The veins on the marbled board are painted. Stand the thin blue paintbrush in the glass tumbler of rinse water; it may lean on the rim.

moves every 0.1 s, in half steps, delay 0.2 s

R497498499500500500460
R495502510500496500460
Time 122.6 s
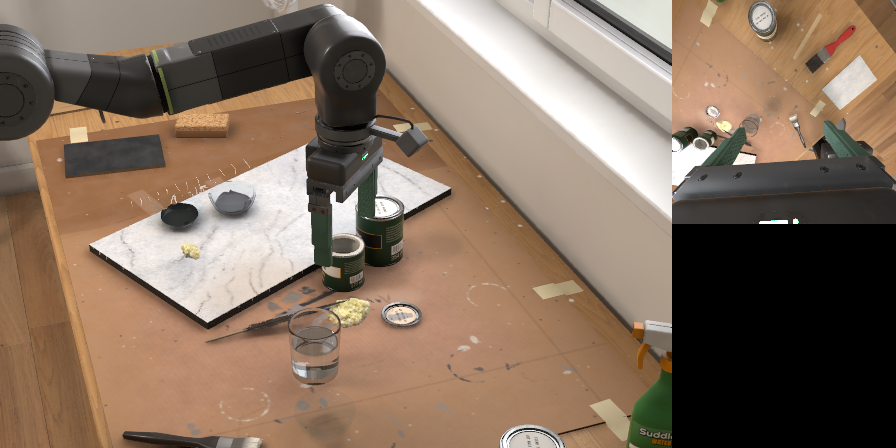C531 R505682535500600500455500411110e413625526

R493510531500492500460
R491518553500486500500
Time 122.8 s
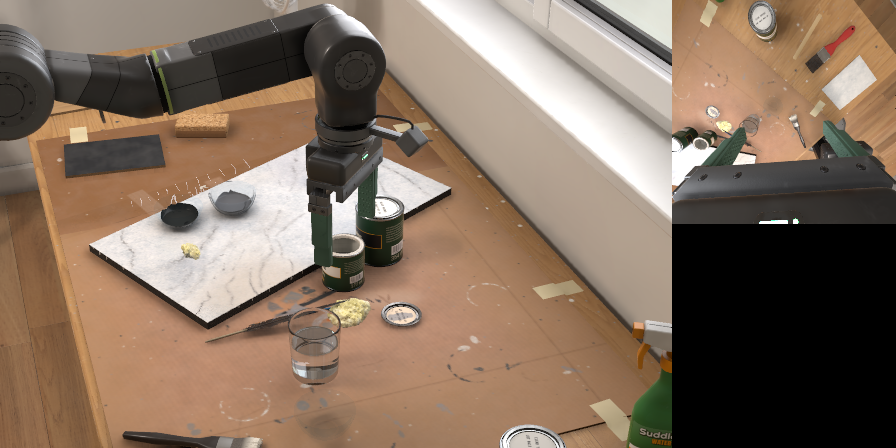C531 R505683536500600500456500410110e413625526

R489526571500482500460
R488536584502480499460
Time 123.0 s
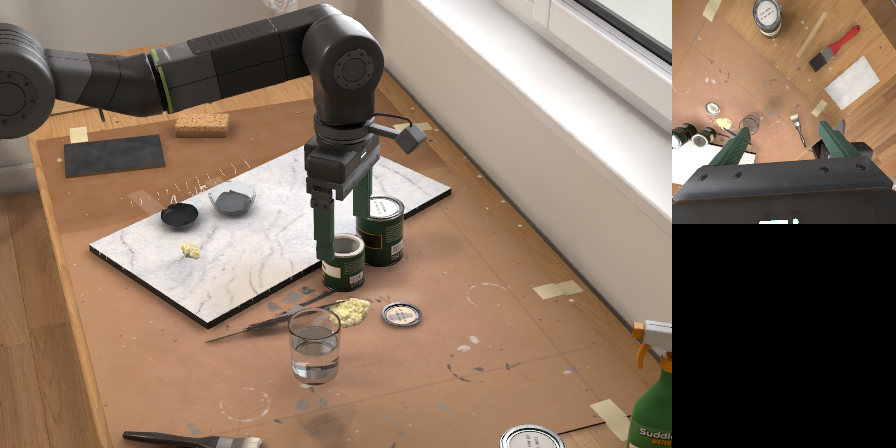C531 R505684539500600500458500409087e413625527

R486542591502480499460
R487546593500480500476
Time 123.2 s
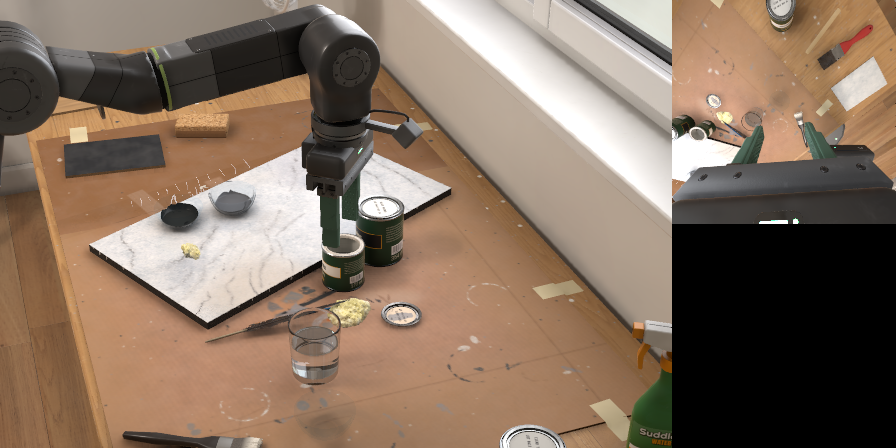C531 R503689551500600500467500406038e413626531

R487550593500480500500
R486552591502480499500
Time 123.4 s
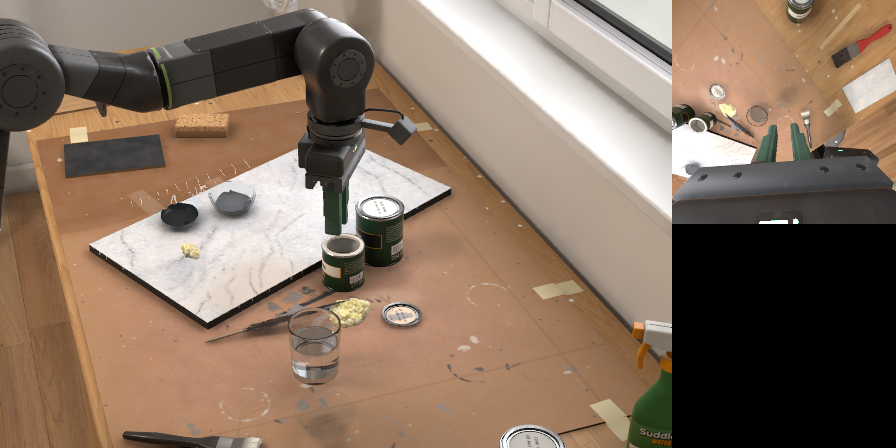C531 R502693558500600500473500404014e413626533

R486554589502480499500
R487558587500482500500
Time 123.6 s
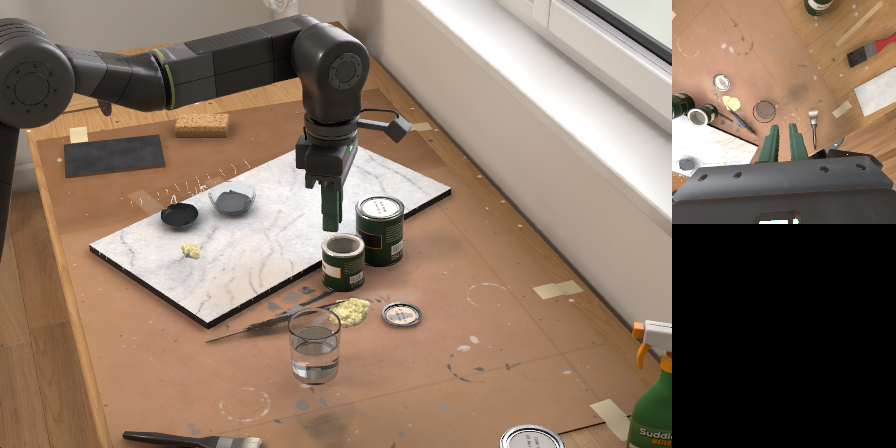C531 R501700571500600500482500402014e415629540

R489560586500482500500
R490562583502482499500
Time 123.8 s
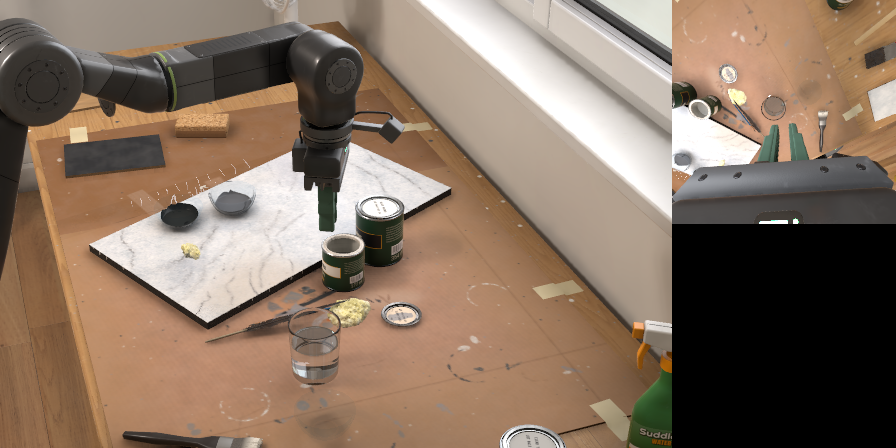C531 R499706581500600499489499401014e416631545

R489566582502482499500
R488570580502482499500
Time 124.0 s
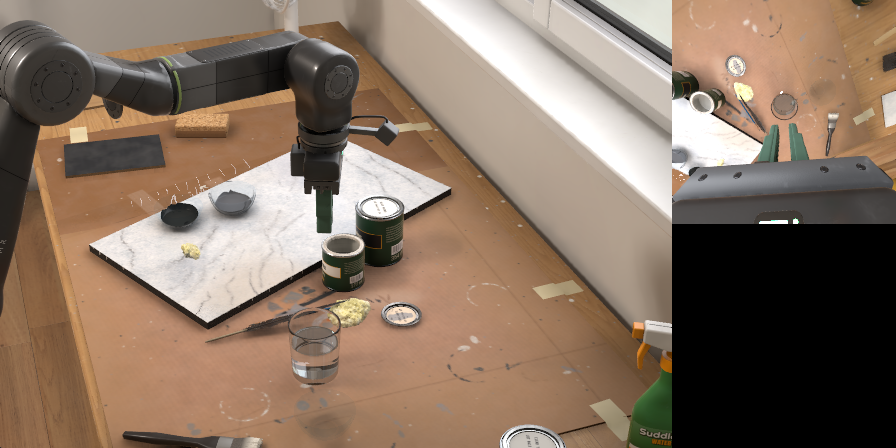C531 R499712588500600499494499400014e417632548

R489572577502482499500
R489574571500482500500
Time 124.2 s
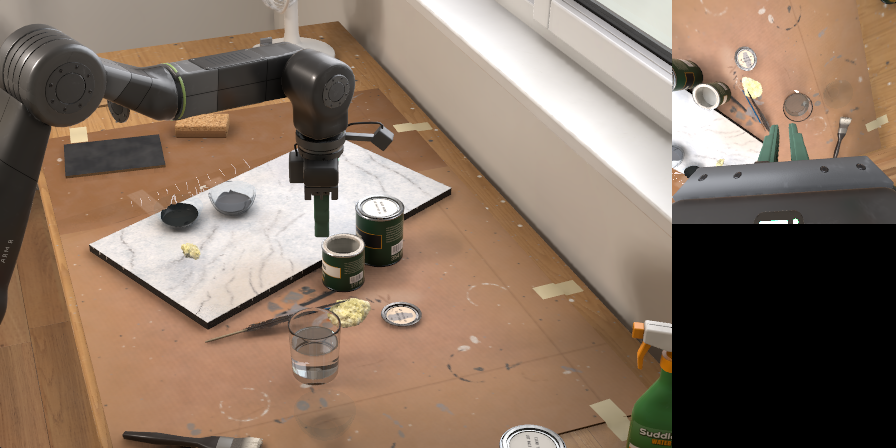C531 R498719597500600500501500400014e419635553

R489578566500482500500
R492584563502482499500
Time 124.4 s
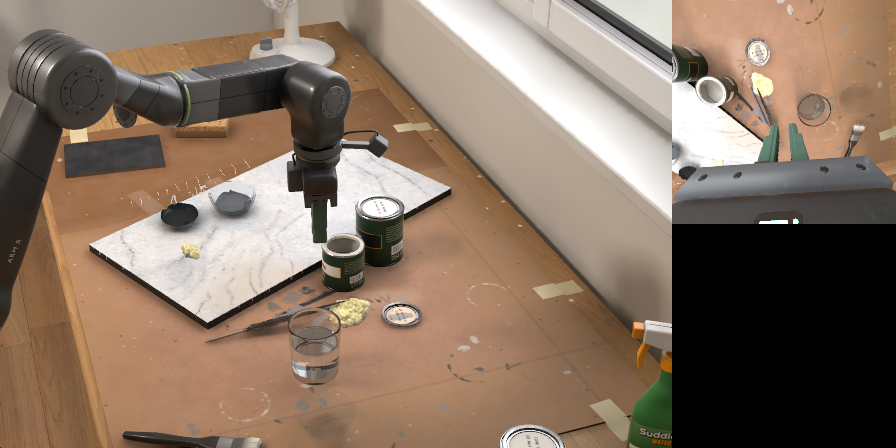C531 R497728606500600500508500400014e421639559

R494588556502482499500
R493586543502482499500
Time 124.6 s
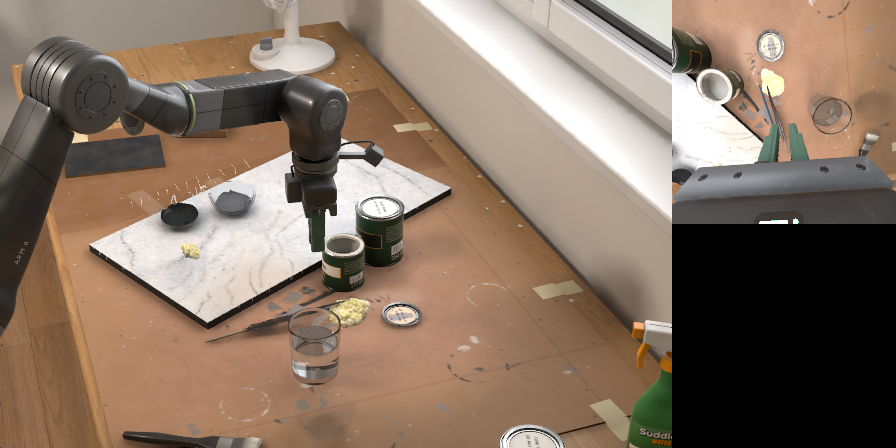C531 R496737613500600499515500401014e423644564

R493580533502484499500
R495568521500488500500
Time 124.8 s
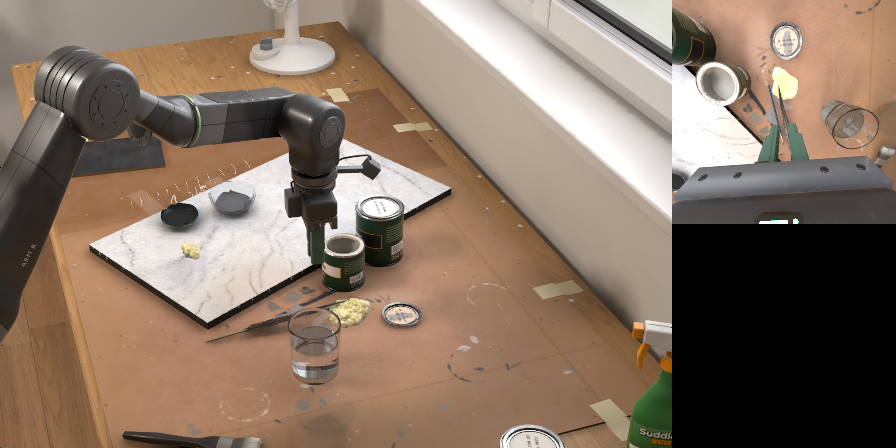C531 R495749620500600500524500403014e426651572

R498556511500492500500
R500540504502494499500
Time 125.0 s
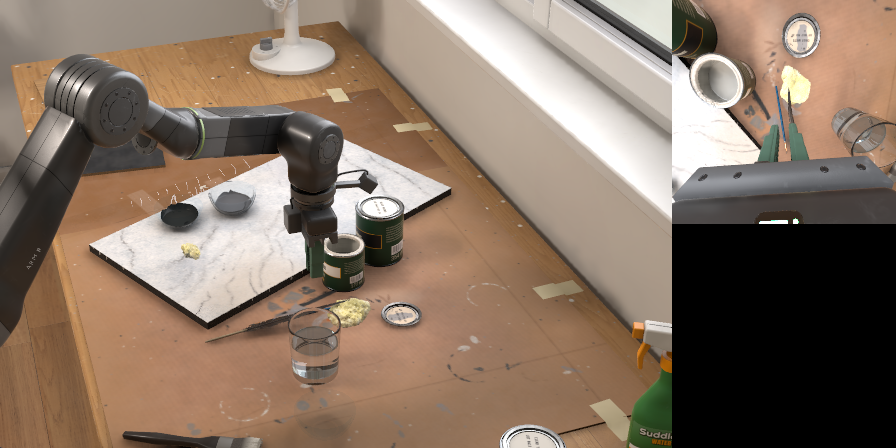C531 R495755622500600500527500404014e427654574

R497524499
R497512499500498500500
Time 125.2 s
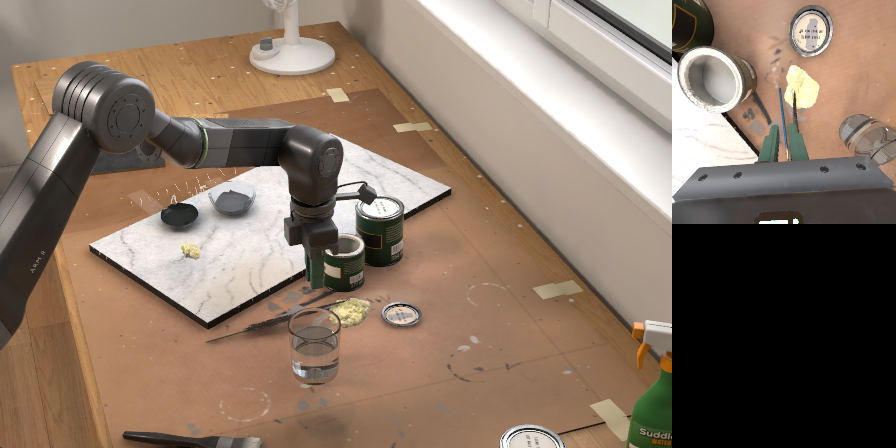C531 R495761624500600500530500405014e428657576

hold
hold
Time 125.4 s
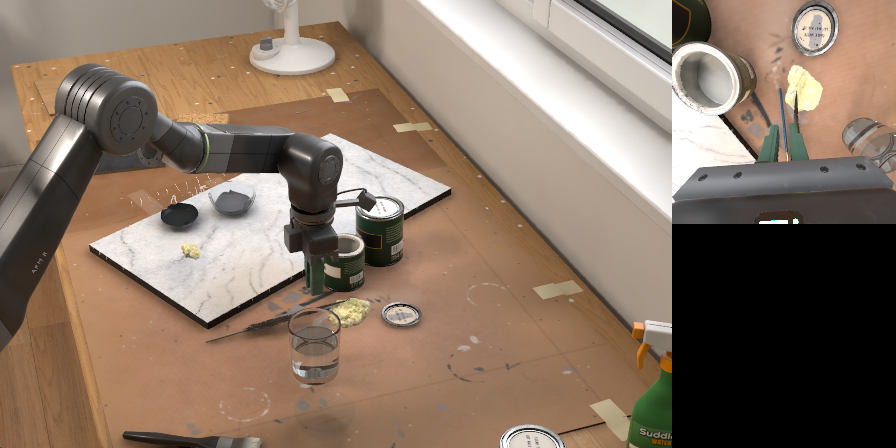C531 R494764624500600500531500405014e429659577

hold
hold
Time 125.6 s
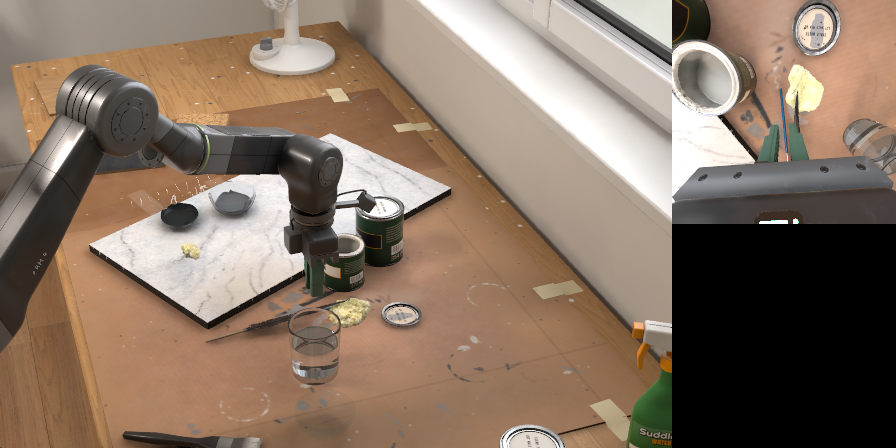C531 R494764624500600500531500405014e429659577

hold
R499498496
R499496496
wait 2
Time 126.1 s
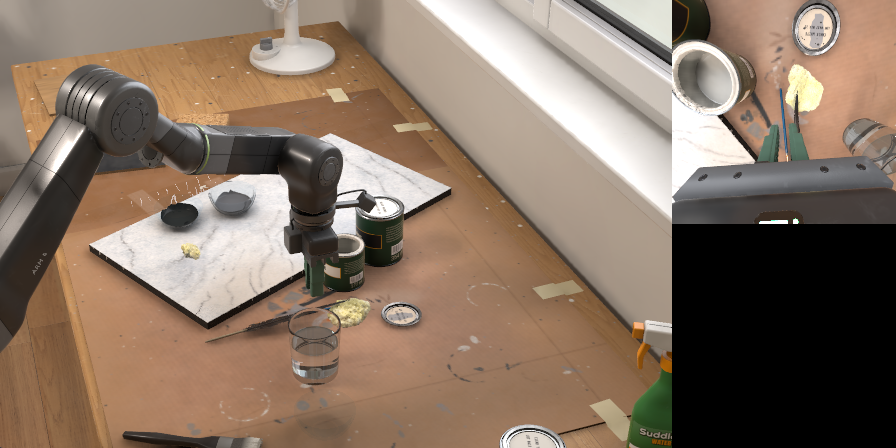C531 R494764623500600500531500405014e429658577

hold
R497502499
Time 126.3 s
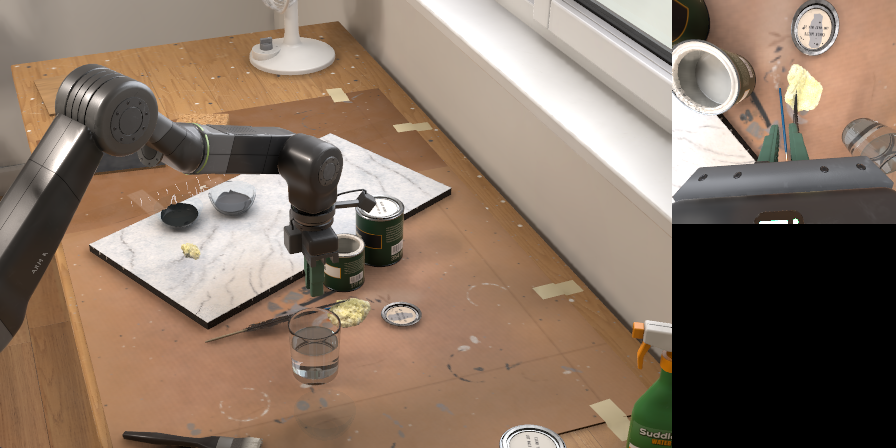C531 R494763623500600500531500405014e429658577

R498506501
R498508501
R498508501
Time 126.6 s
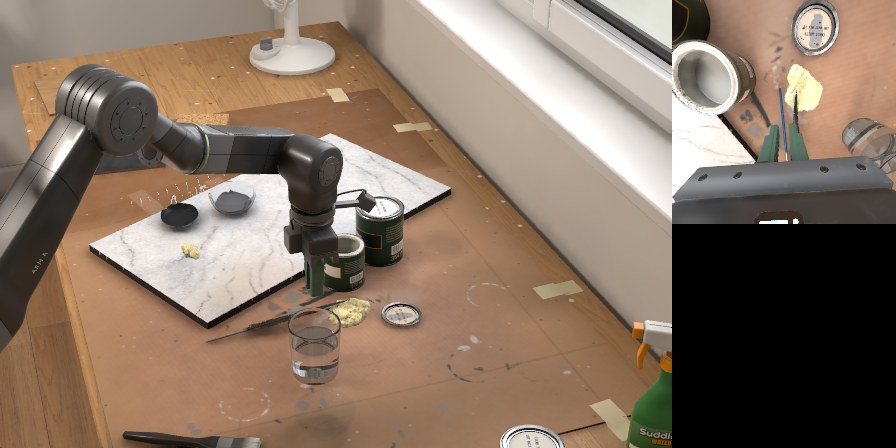C531 R494764623500600500531500405014e429659577

R498508501
R498508501
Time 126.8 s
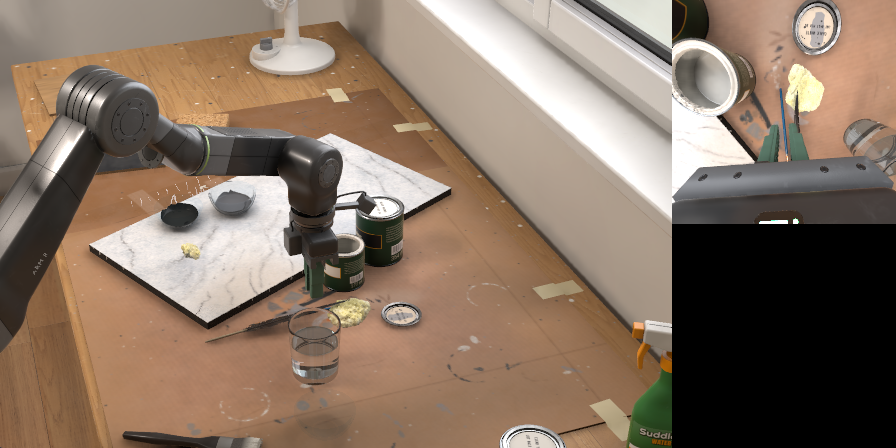C531 R494765624500600500531500405014e429659577

R498508501
R497508499
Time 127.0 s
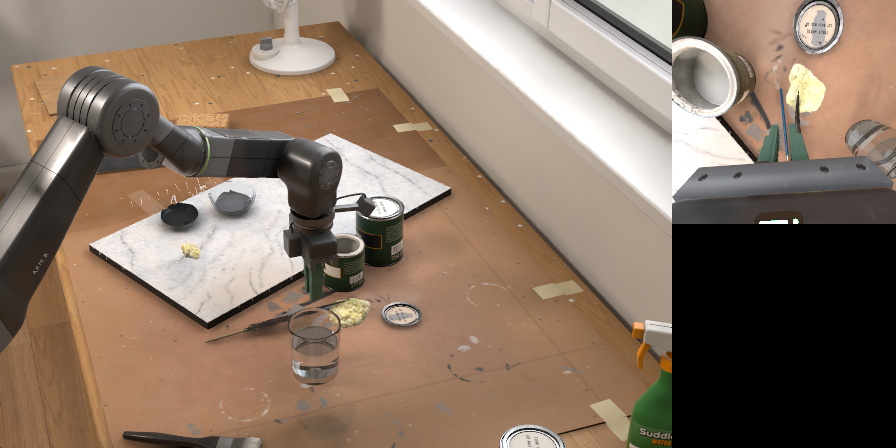C531 R494766624500600500531500405014e429660578

R499508498
R499508498
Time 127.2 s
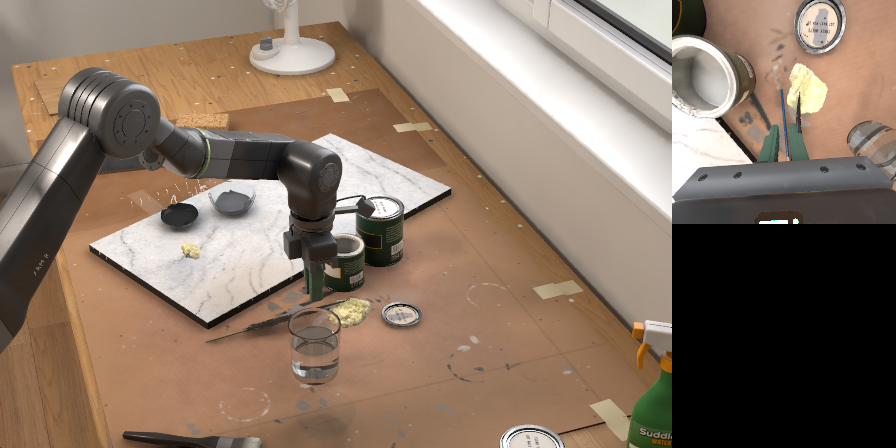C531 R494767624500600500531500405014e429660578

R499508498
R499508498
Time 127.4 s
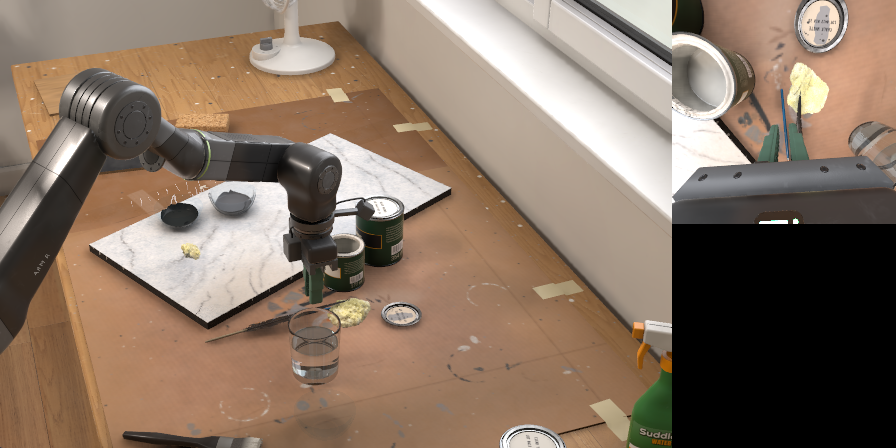C531 R494768624500600500531500405014e430661578

R500508500
R500508500
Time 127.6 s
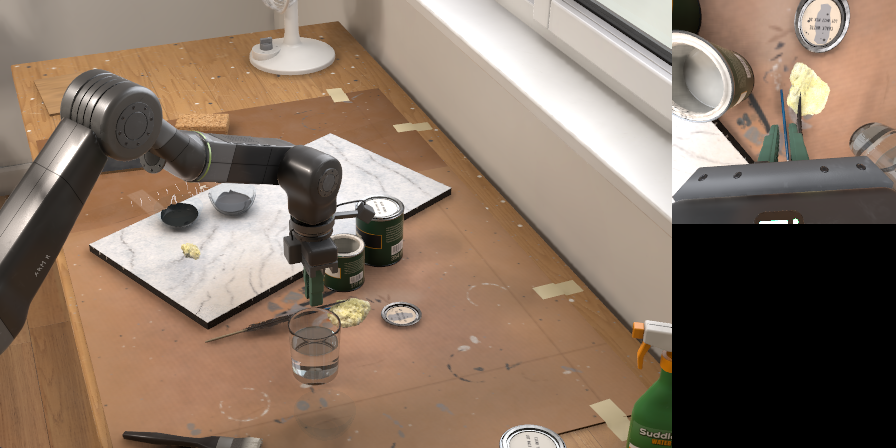C531 R494769624500600500531500405014e430661579

R497508499
R497508499
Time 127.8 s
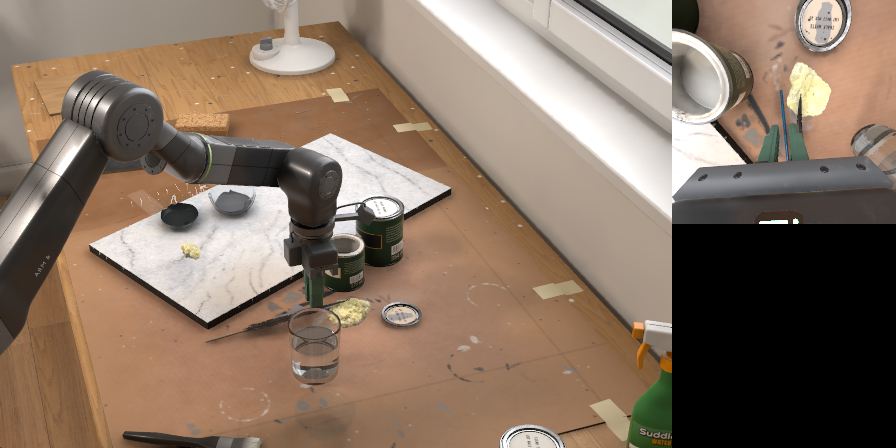C531 R494770624500600500531500405014e430662579

R499508498
R499508498
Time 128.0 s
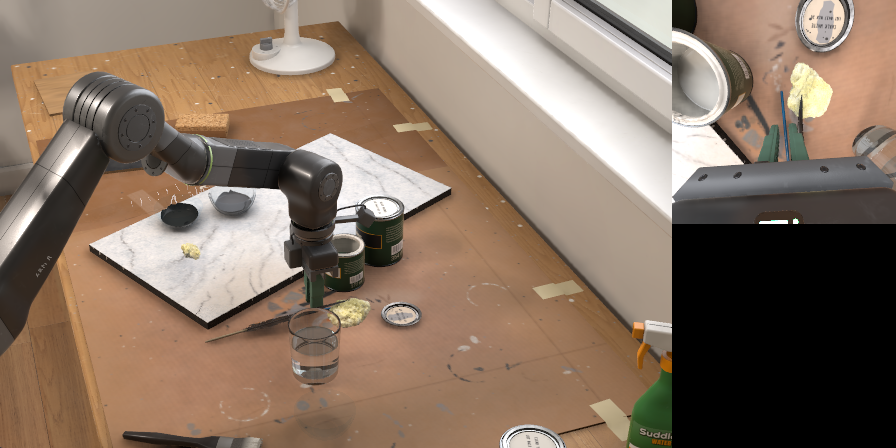C531 R494771624500600500531500405014e430662579

R499508498
R497508499
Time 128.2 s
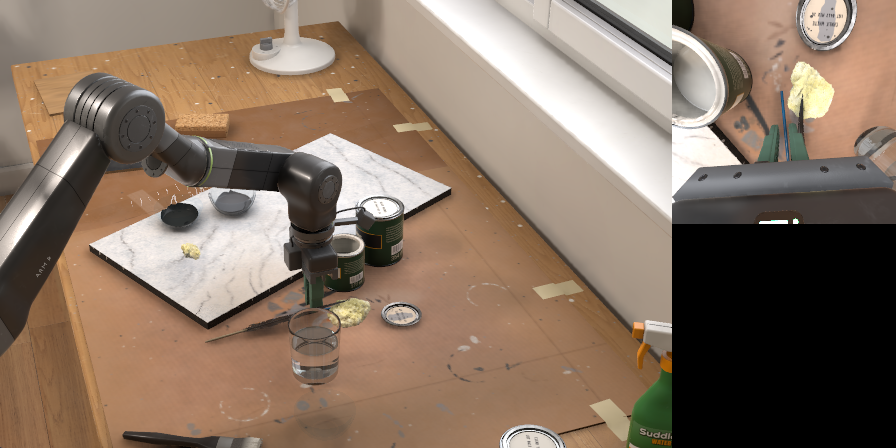C531 R494773624500600500531500405014e431663580

R499508498
R499506498
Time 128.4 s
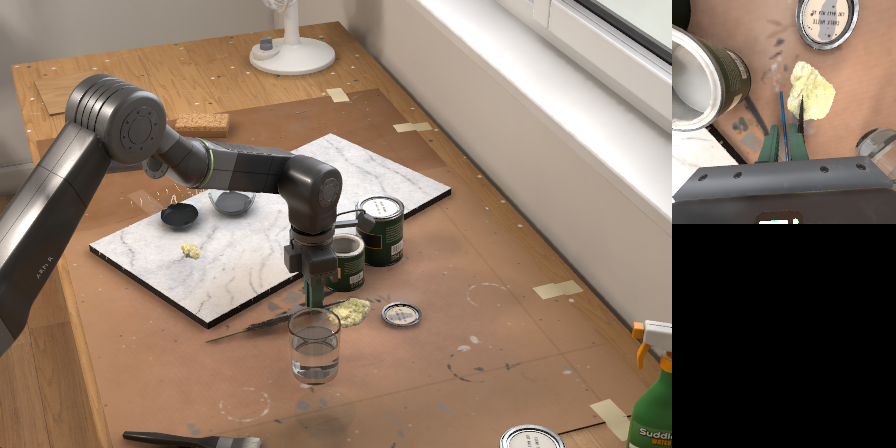C531 R494774624500600500531500405014e431664580

R500504500
R498504501
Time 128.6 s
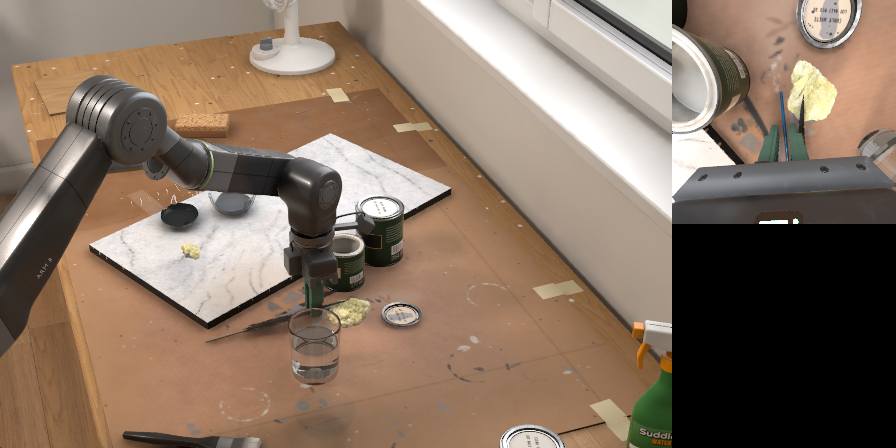C531 R494774624500600500531500405014e431664580

R498506501
R499508498
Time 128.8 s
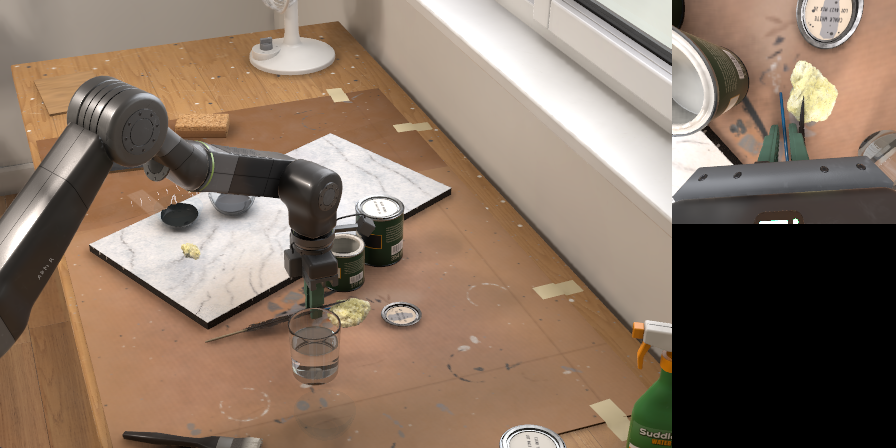C531 R494775624500600500531500405014e431664580

R500500500
hold
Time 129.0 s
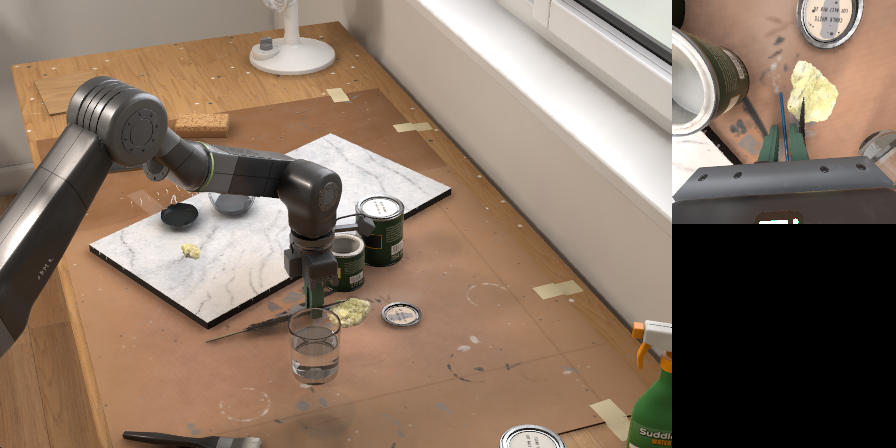C531 R494775624500600500531500405014e431664580

R499500498
hold
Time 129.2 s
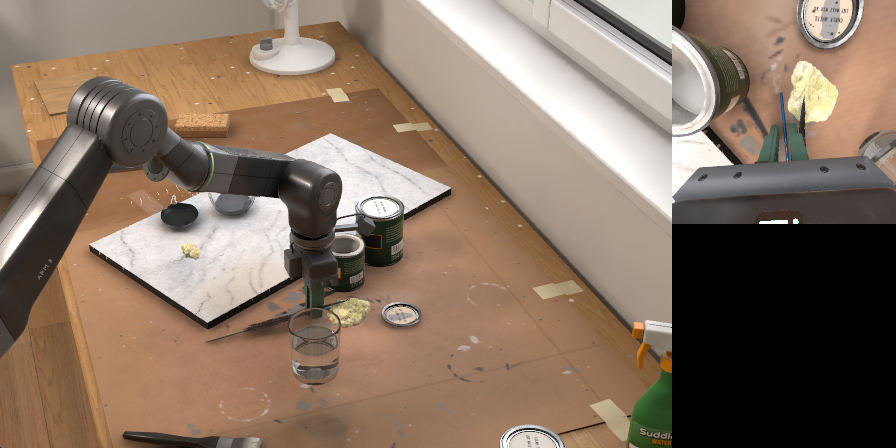C531 R494775624500600500531500405014e431664580

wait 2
R497500497500500500487
R497502497
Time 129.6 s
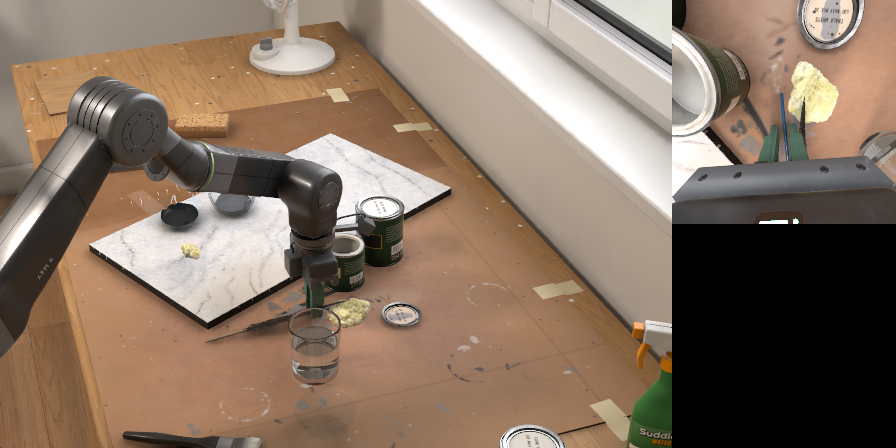C531 R494775624500600500531500405013e431664580

hold
hold
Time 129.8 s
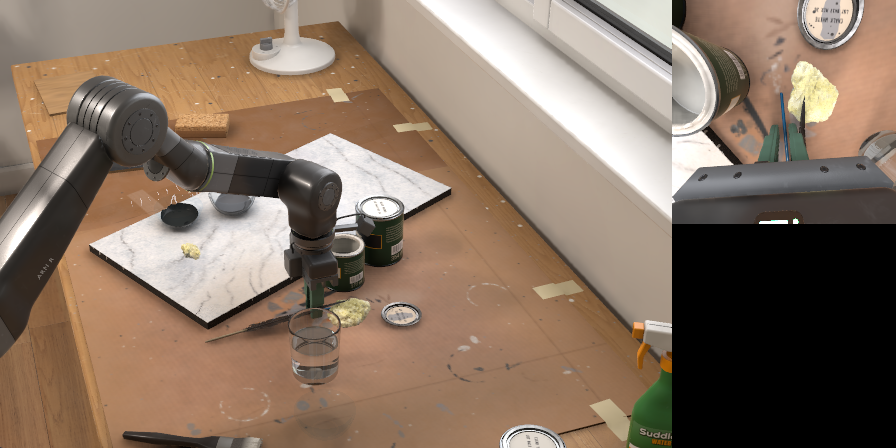C531 R494775624500600500532500405013e431664580

hold
hold
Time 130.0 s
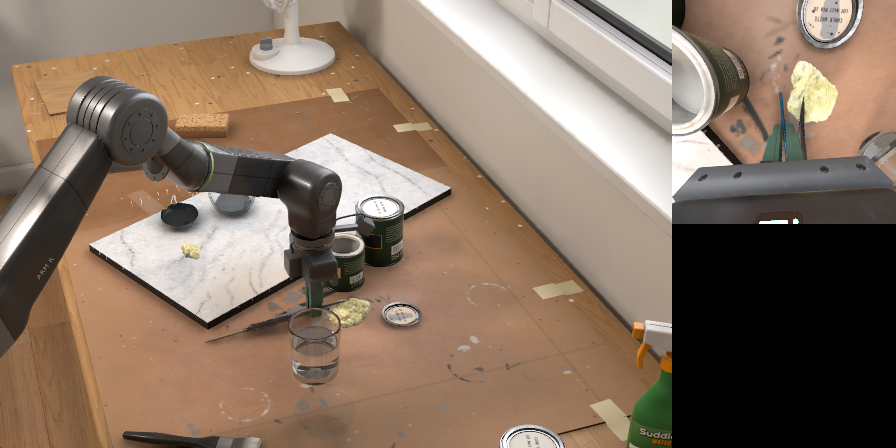C531 R494775624500600500531500405004e431664580

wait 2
R499486498499500498500
R499466498500502496500
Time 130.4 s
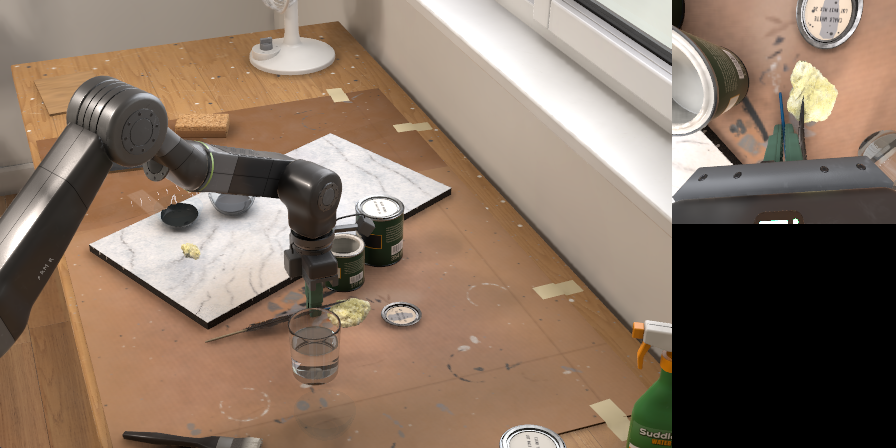C531 R494775624500600500531500405004e431664580

R500438494500504489500
R503420486499506481500
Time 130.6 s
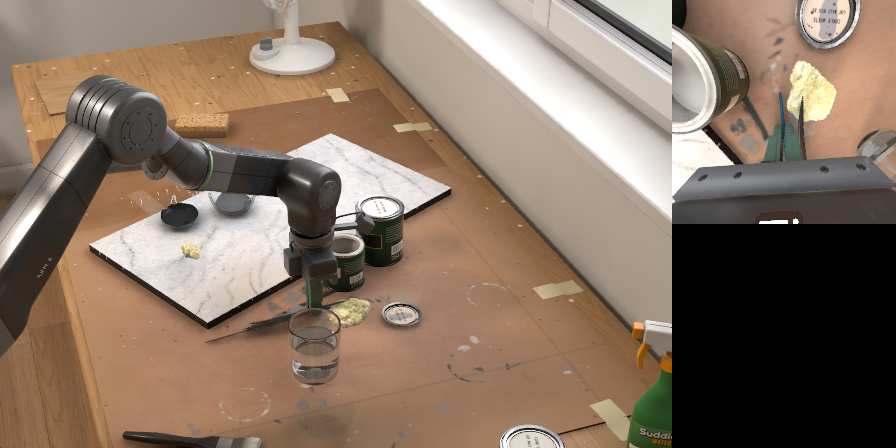C531 R494773624501600500531499405004e431663580

R506406476498510473500
R507404467498512468500
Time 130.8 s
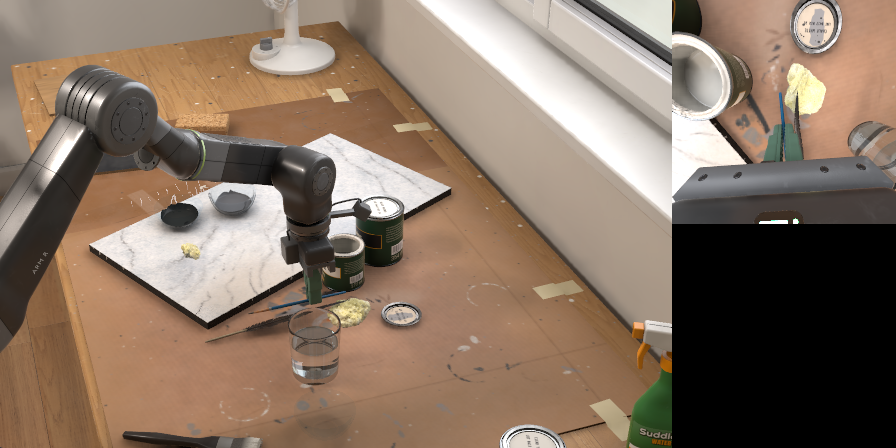C531 R495763623508600500529497404004e426656576

R508412460499512464500
R512422453499512464500
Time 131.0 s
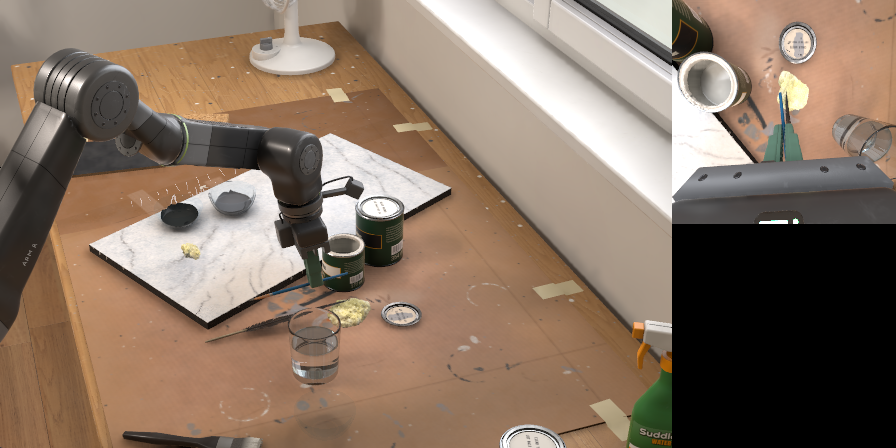C531 R495756620517599499525494403004e423652574

R514432447497514465500
R514440443497514465500
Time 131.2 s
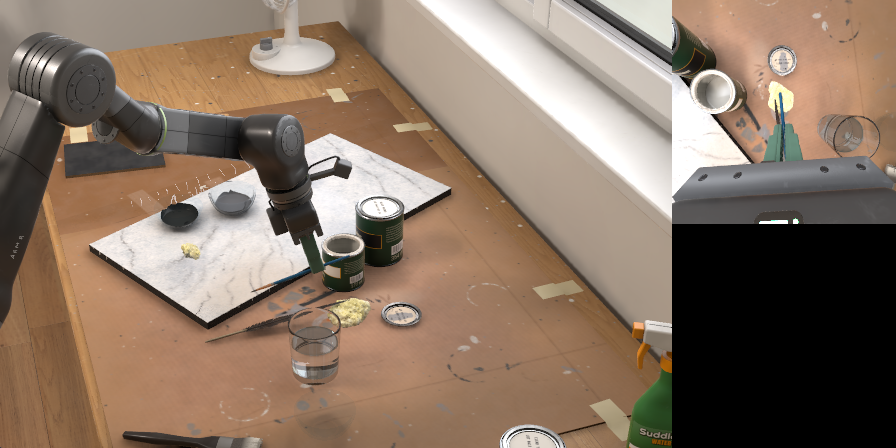C531 R496746616530595497520491402004e418644570

R513448441499512464500
R515454440499512464500
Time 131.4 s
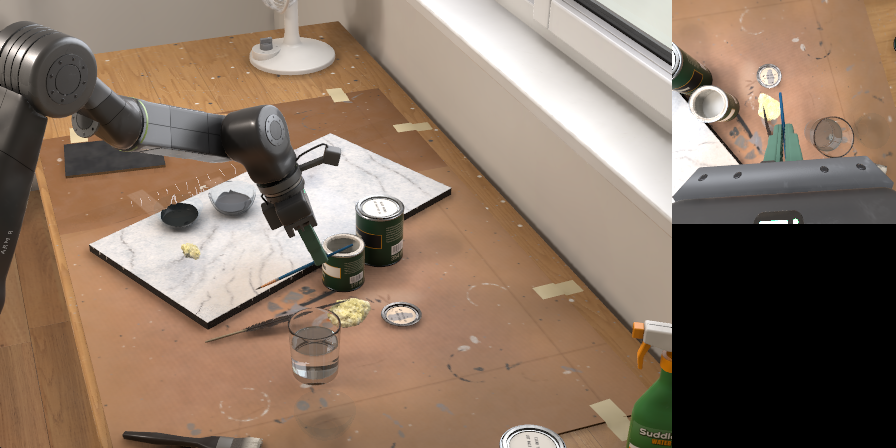C531 R498739610542591494513488402004e413639565

R514462443499514464500
R513466446497514465500
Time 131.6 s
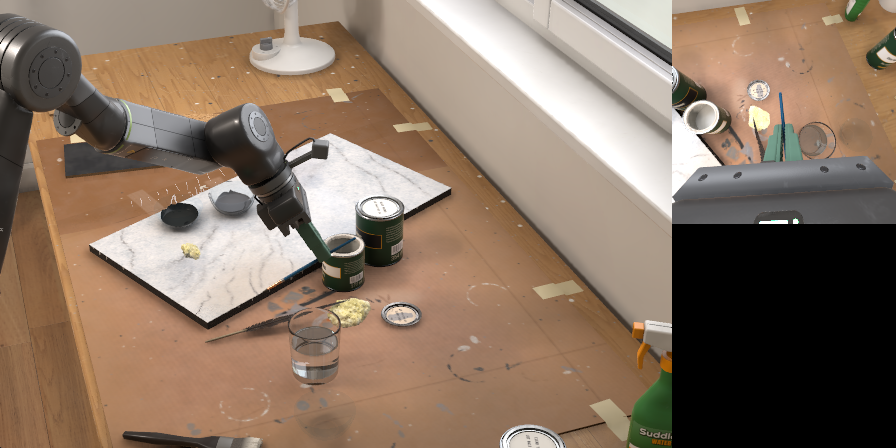C531 R499734603554584492507486401004e410635561

R512468448496512463500
R511472451499512464500
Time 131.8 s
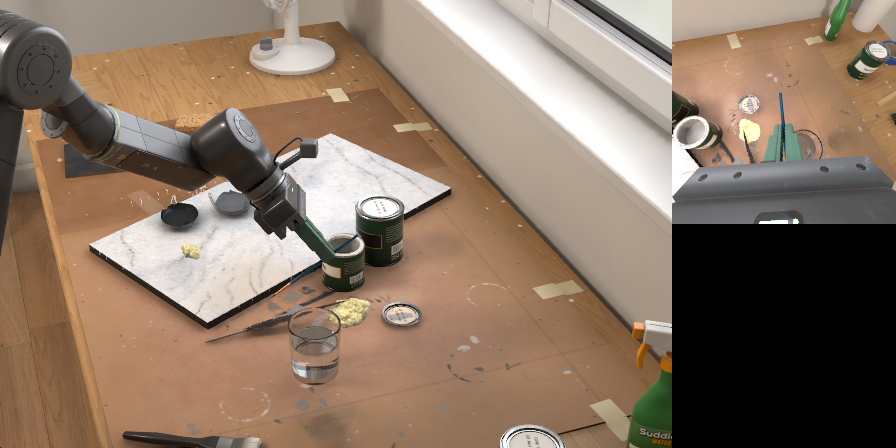C531 R501730597564576488499485401004e408632557

R509476462500512468500
R507482474498510473500
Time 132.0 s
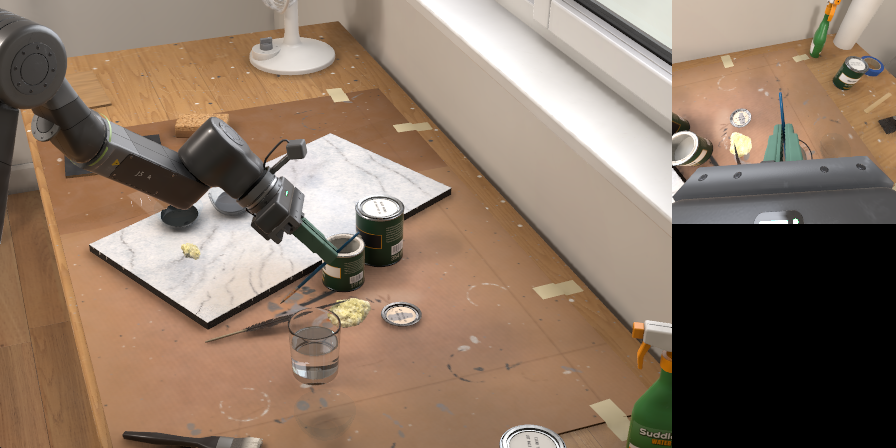C531 R502727592573567484493484401004e407631555

R505488481498506479500
R503492486500504485500
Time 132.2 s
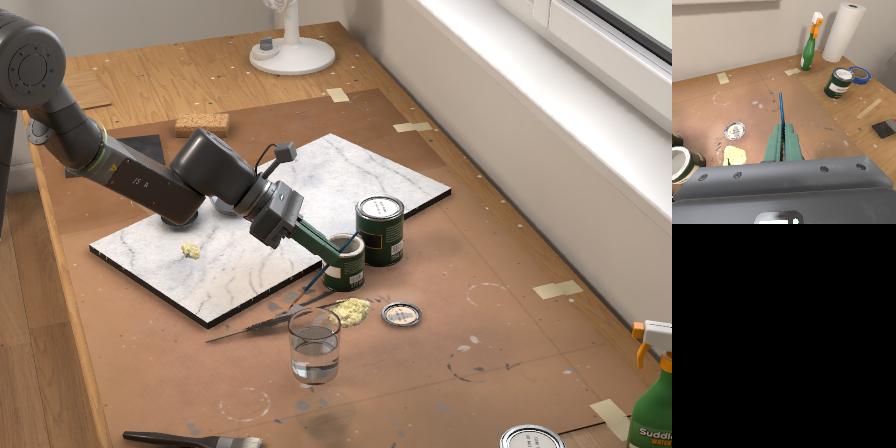C531 R503724588580556480486485402004e408630553

hold
R499498498
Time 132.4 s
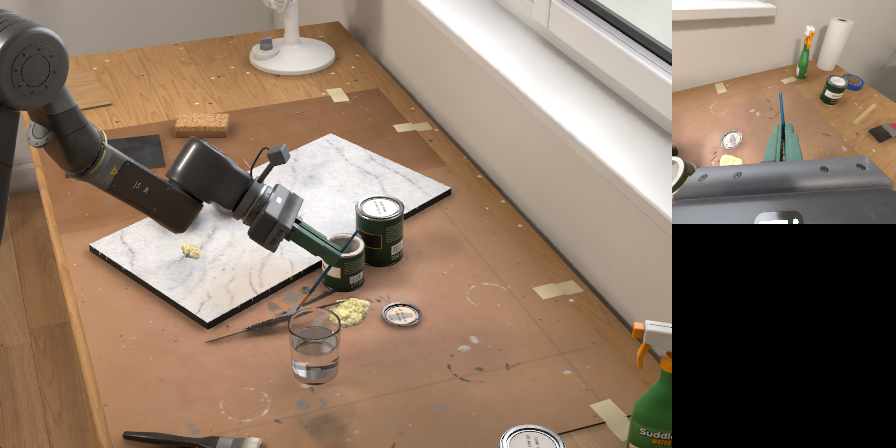C531 R504723586583551479484487402004e409630553

hold
hold
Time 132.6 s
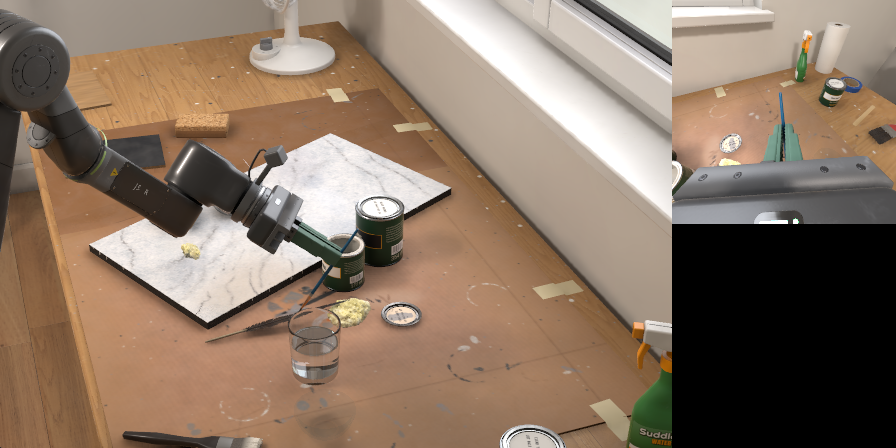C531 R504723586584551479483487402004e409630553

R497510499
R497526499
R499538498
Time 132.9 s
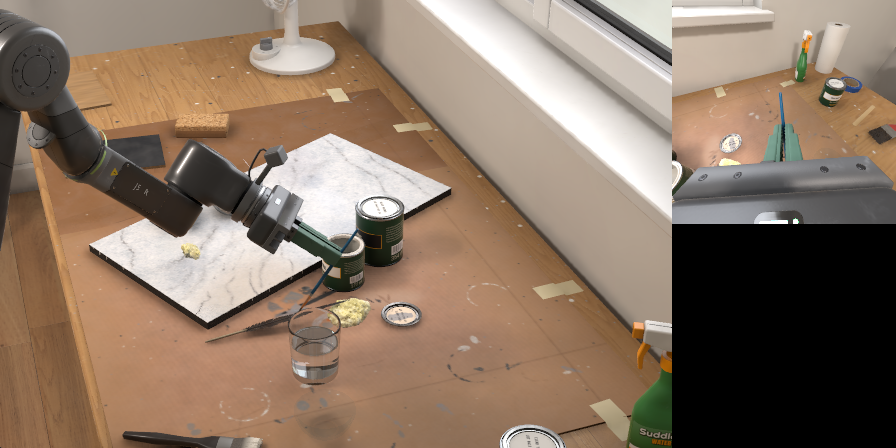C531 R504724586584551479483487402004e409631553

R499546498
R499558498
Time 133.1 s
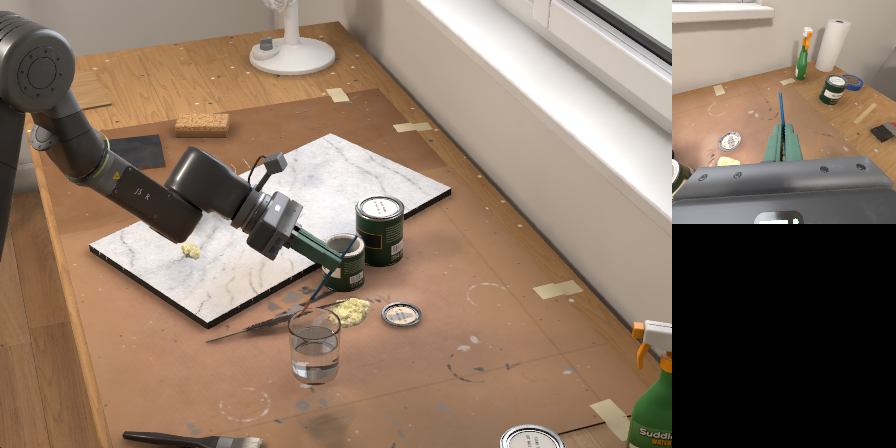C531 R504728586584551479483487402004e411632555

R500566500
R499560498
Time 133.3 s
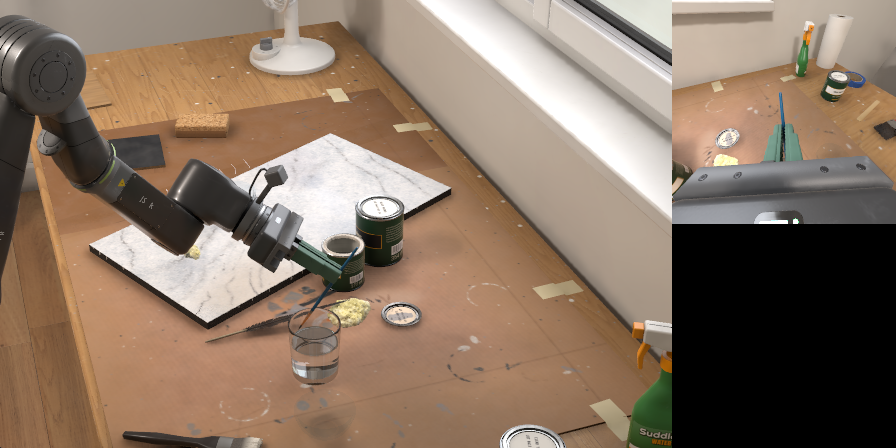C531 R504732586584551479483487402004e412634556

R499546498
R499532498
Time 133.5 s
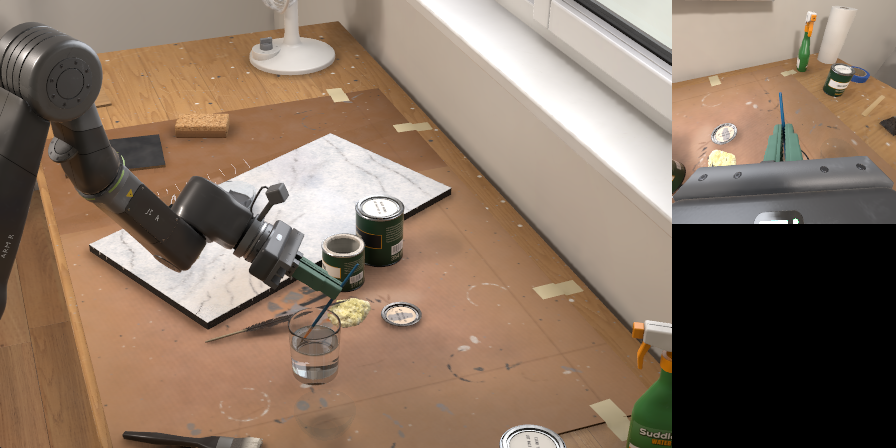C531 R504740586584551479483487402004e416637559

R499522498
R499514498
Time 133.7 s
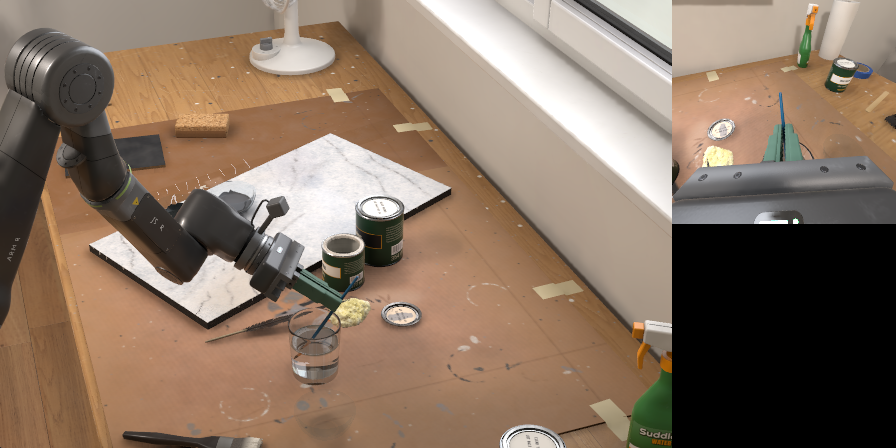C531 R504745586584551479483487402004e420641562

R499508498
R497504499
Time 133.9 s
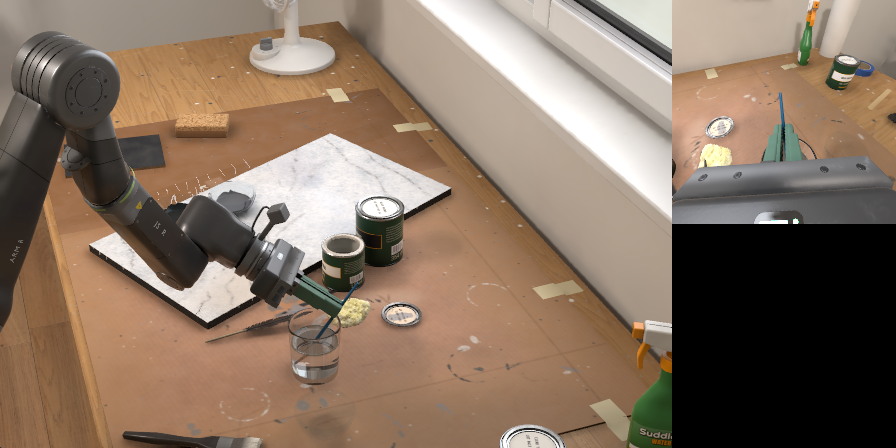C531 R504747586584551479483487402004e421641562

hold
hold
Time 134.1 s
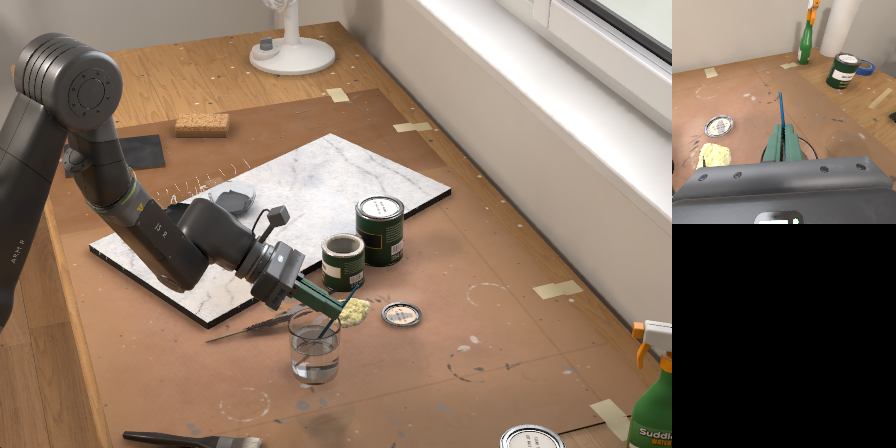C531 R504748586584551479483487402004e421642563

hold
R499498498500502500536
hold
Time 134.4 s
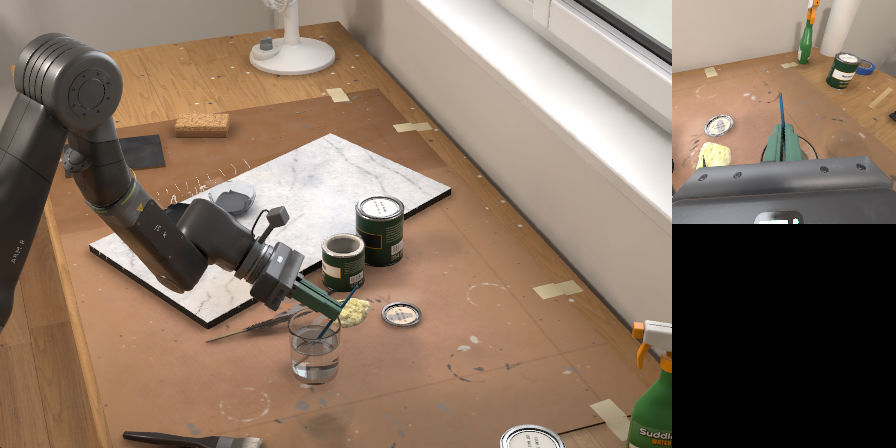C531 R504748586584551479483487402004e421642563

hold
hold
